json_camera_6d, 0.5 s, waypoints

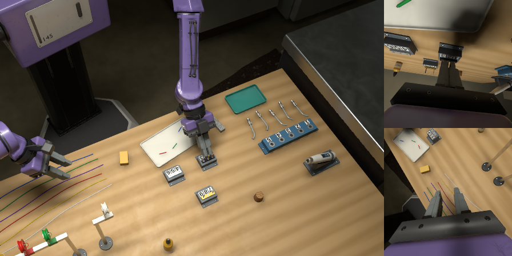R -359 118 1143, 53 42 74, 4 86 -51, 30. L 46 74 1298, 27 90 34, 89 -37 28, 5. Camera 1199, 5 -52 -86
{"right": {"position": [-0.359, 0.118, 1.143], "rotation": [0.847, -0.301, -0.438, 0.040, 0.858, -0.513], "gripper": 0.030}, "left": {"position": [0.046, 0.074, 1.298], "rotation": [-0.377, -0.229, 0.897, 0.887, -0.370, 0.278], "gripper": 0.005}}

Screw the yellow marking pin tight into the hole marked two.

{"right": {"position": [-0.360, 0.118, 1.143], "rotation": [0.847, -0.301, -0.438, 0.039, 0.858, -0.513], "gripper": 0.030}, "left": {"position": [0.052, 0.065, 1.266], "rotation": [-0.534, -0.256, 0.806, 0.812, -0.422, 0.403], "gripper": 0.008}}
